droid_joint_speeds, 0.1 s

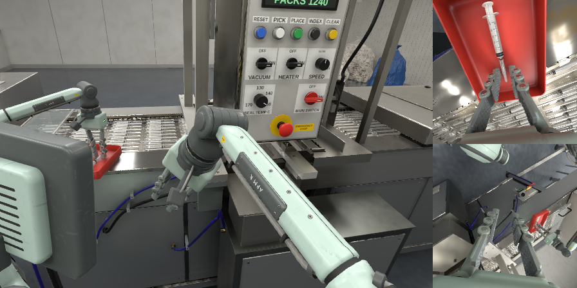R joints -21 131 65 114 -26 72 -131, 364 -57 1095, 5 54 -84, -18 83 53, 28. L joints -40 120 50 80 -68 100 -139, 534 456 950, -1 -1 -100, -47 88 0, 20. Torso joints 237. Camera 58 -368 1446, 75 47 -46, 55 -83 4

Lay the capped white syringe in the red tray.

[0.01, -0.02, 0.00, 0.01, 0.00, 0.00, 0.00, 0.76, 0.12, 0.13, 0.02, -0.17, 0.09, 0.17, -0.05, 0.83, 0.000]
